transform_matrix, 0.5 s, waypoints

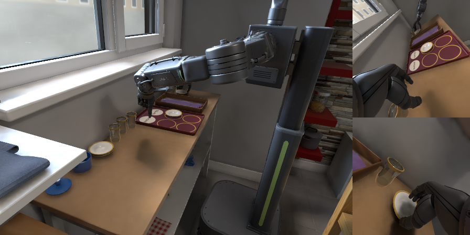R 583 -304 37, 24 -2 -97, 97 -2 24, 47, tips 12 10 105, 18 69 106, 4 69 106, -10 70 102, -23 72 92. L 420 379 152, 0 -1 -100, -62 79 0, 21, tips 13 -16 105, 13 -63 106, 5 -37 63, -8 -34 55, -18 -33 50. Base. Camera -35 1045 514, 40 -81 -43, -88 -47 5
right matrix: 0.022 0.970 0.243 0.583 1.000 -0.018 -0.017 -0.304 -0.012 0.244 -0.970 0.037; gripper: 0.047; thumb: 0.012 0.010 0.105; index: 0.018 0.069 0.106; middle: 0.004 0.069 0.106; ring: -0.010 0.070 0.102; little: -0.023 0.072 0.092
left matrix: -0.788 -0.616 -0.002 0.420 -0.616 0.787 -0.006 0.379 0.005 -0.004 -1.000 0.152; gripper: 0.021; thumb: 0.013 -0.016 0.105; index: 0.013 -0.063 0.106; middle: 0.005 -0.037 0.063; ring: -0.008 -0.034 0.055; little: -0.018 -0.033 0.050
base: 0.000 0.000 0.000

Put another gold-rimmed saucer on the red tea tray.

right matrix: -0.199 0.974 0.110 0.596 0.980 0.199 0.007 -0.306 -0.015 0.109 -0.994 0.036; gripper: 0.069; thumb: 0.012 -0.002 0.105; index: 0.018 0.080 0.106; middle: 0.004 0.080 0.106; ring: -0.010 0.081 0.102; little: -0.023 0.080 0.090
left matrix: -0.788 -0.616 -0.002 0.420 -0.616 0.788 -0.006 0.379 0.005 -0.004 -1.000 0.152; middle: 0.005 -0.037 0.062; little: -0.017 -0.033 0.050
